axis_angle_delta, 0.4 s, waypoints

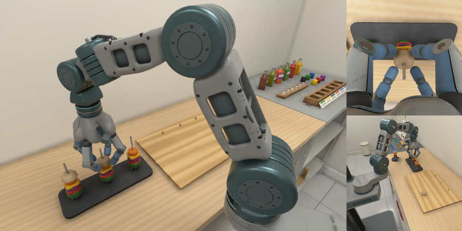R 581 242 108, 0 0 -100, 73 69 0, 43, tips 0 -32 156, 31 0 156, 0 30 156, -31 0 156. Base. Camera 115 343 516, 67 -53 -52, -62 -78 -1

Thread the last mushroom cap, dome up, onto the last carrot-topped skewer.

position: 0.0 0.0 1.3; gripper: 4.9; thumb: 0.0 -0.2 0.1; index: 0.3 0.0 0.2; middle: 0.0 0.4 0.1; ring: -0.3 0.0 0.2
base: 0.0 0.0 0.0
